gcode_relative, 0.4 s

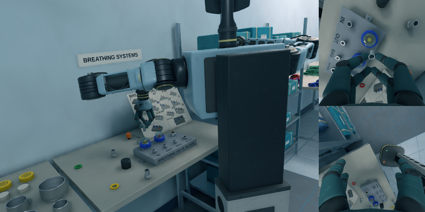R 434 -241 295, 0 0 -100, -99 -13 0, 112, tips 19 -66 131, 19 66 131, -19 66 131, -19 -66 131. L 371 302 150, -1 1 -100, 49 87 0, 11, tips 19 14 131, 19 -14 131, -19 -8 130, -19 5 130. Base. Camera -715 357 525, 96 -12 -25, -15 -99 -9

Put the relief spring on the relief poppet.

T1 G91 G1 X0.2 Y-0.3 Z-0.1
T2 G91 G1 X35.8 Y-79.4 Z-0.6 A-0.1 B0.1 C-10.6 S0.0
